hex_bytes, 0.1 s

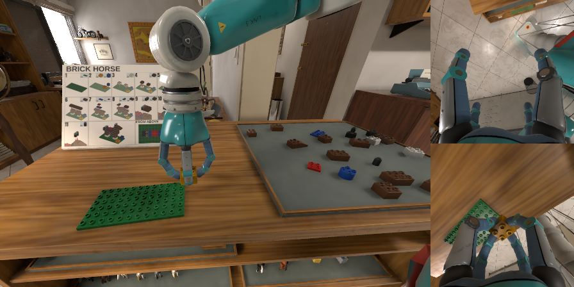R -52 191 242, -1 100 -2, 17 -2 -99, 25, tips 0 -19 122, 19 0 122, 0 19 123, -19 0 122. L -399 -207 -93, 1 100 0, 82 0 58, 126, tips 0 73 123, 73 0 123, 0 -73 123, -73 0 123. Base. Head -35 28. Camera 1100, 0 46 89, 100 0 0

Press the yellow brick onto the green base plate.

77C8328757FD7ED80FEBD800800800800800800800800800800800800800800800800800800000800800800800800800800800800800800800800800800800800
